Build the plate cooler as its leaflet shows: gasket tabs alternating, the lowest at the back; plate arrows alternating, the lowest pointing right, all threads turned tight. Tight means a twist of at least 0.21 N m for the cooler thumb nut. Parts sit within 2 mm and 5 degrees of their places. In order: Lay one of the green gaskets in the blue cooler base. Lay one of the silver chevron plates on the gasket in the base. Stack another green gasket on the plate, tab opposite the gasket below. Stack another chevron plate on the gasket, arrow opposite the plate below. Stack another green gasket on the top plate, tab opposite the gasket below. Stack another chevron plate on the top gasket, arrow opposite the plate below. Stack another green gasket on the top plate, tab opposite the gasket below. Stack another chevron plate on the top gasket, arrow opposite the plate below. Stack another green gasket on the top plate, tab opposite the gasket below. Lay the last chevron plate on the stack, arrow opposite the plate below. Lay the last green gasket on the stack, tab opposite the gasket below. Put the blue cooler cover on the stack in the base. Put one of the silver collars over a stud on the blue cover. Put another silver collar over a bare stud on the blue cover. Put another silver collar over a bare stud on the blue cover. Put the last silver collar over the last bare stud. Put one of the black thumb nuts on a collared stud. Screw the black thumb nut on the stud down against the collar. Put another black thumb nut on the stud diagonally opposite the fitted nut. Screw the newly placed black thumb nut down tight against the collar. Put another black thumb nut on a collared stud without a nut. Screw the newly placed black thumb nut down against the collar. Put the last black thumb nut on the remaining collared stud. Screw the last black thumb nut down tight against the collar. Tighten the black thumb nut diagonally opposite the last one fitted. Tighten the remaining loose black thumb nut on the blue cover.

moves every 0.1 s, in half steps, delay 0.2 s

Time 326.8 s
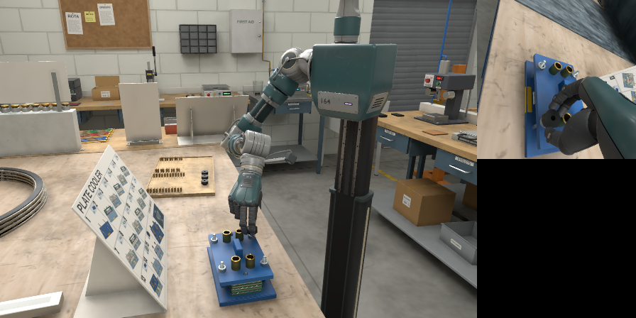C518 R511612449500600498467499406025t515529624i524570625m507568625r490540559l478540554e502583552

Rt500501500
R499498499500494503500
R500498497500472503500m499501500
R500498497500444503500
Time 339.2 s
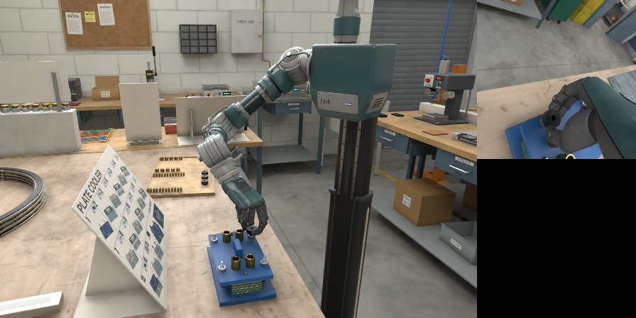C518 R510613448499600499574500432020t514533623i524569625m506567625r490540562l479540556e487569541

R504498499499610499500r500500497l500500498e551550531
R504498499499606499500t502513496i499491498m500494498r500500498
R503498500499592499500t500504499i499498500m500499500r500500501l500500501
R501498499500566500500t499500500i500501500m500502501
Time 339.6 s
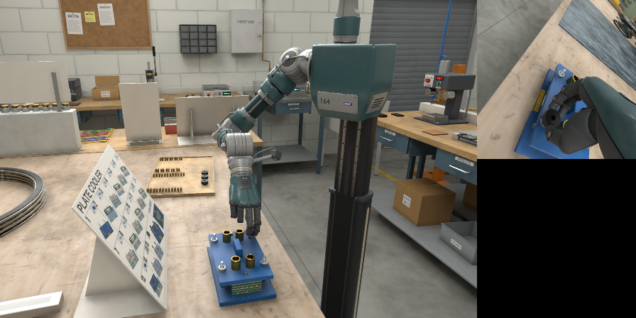C518 R511613449499600499505499400020t515532623i524568625m506565624r490540559l479540553e494577552

R500498497499512501500t500499500i500502500m500503500
R500498497500458503500i500503500
R499498499500418503500i500502500m500502500
R500498497500398503500i500499500
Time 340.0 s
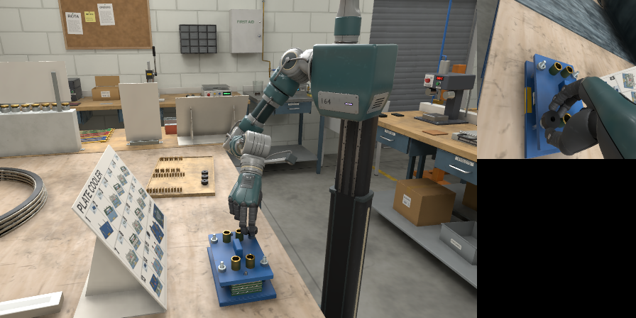C518 R511613448499600498476498403025t514529624i524570625m506568625r490540560l479540554e503584551

R500498497500390503500t500502499e438440478
R503496497499390501500
R504496499499390501500i500497499
R503496497499392501500t500498502i499498500m500498501r500500506l500499505
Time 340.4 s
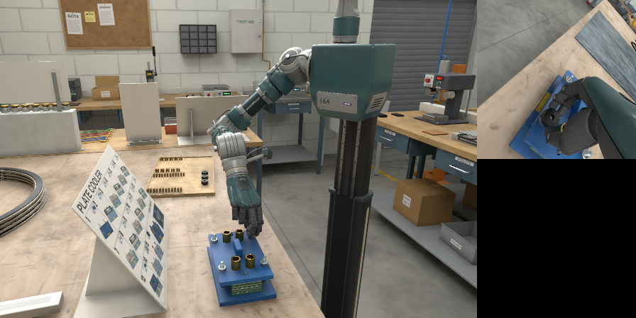C518 R510613448498600500553501415024t515531623i524571626m506569625r490540560l479540555e489571548

R504498499499404501500t500500502i499499500m500496501
R503498500499428499500t500495501
R503498503499482499500t500503499i500496499m500498499
R503498503501538499500t500513496i499491498m500494497r500500498l501500498
